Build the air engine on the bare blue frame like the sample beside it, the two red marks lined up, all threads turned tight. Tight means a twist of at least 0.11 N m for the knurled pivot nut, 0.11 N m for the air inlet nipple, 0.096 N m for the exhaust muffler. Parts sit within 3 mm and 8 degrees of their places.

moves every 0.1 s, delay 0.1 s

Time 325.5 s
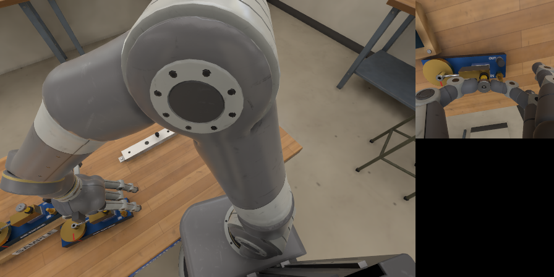C557 R426656290500600500594500533017t500477658i530594677m500518660r470594677e503525287

R500500500500495500500t500499500m500499500
R500500500500477500500t500498500m500501500
R500500500500459500500t500497500m500503500e501501508
R500500501500452500500t500496500m500504500
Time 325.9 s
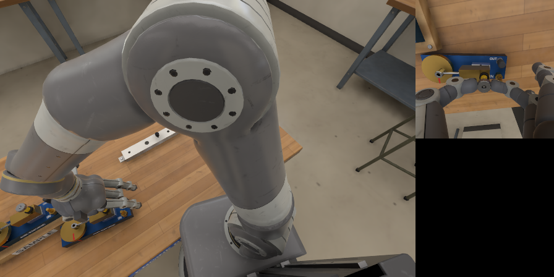C557 R425656290500600500578500563022t500475658i530594677m500520661r470594677e503525288

R500499501500451500500
R500499500500450500500t500497500
R499500500500450500500t500500499i500511494m500502500r500511494
R499500500500451500500t500501500i500517491r500519489
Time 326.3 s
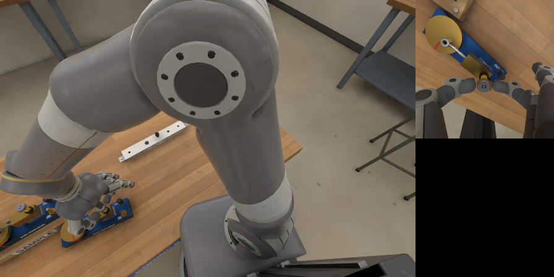C557 R425655290500600500512500599027t500472658i530596676m500523661r470596676e503526291

R500500500500451500500i500517490m500501499r500523486
R500500500500450500500i500516489r500519488
R500500500500449500500i500514489r500512491
R500500500500448500500i500511491r500507494e500503514
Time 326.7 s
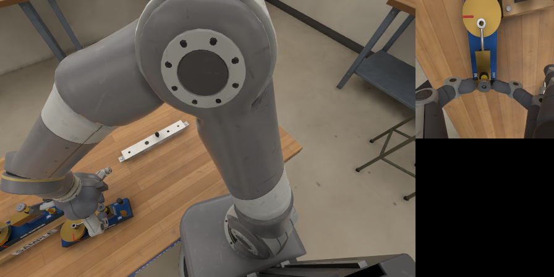C557 R425655290500600500439499579027t500473658i530617663m500524660r470620661e504526294

R500500500500448500500
R500500500500449499500i500503497
R500500499500449499500i500502499r500501499
R500500499500448500500
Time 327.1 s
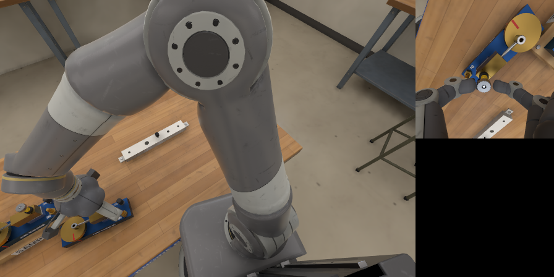C557 R425656290500600500402500521027t500473658i530624657m500524660r470624657e504528301

R500500500500448500500
R500500500500449500500
R500500500500449500500t500501500m500499500
R501500500500448499500t500505500m500495500e501508520
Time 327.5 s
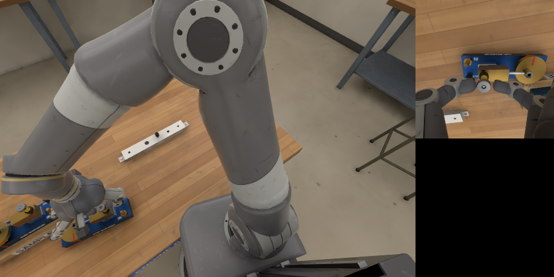C557 R425656289499600500417500444027t500473658i530625657m500524660r470624657e504530307

R501500499500449499500
R500500500500463500500m500495500
Rt500498500m500495500
R500500499500513500500t500499499m500499499
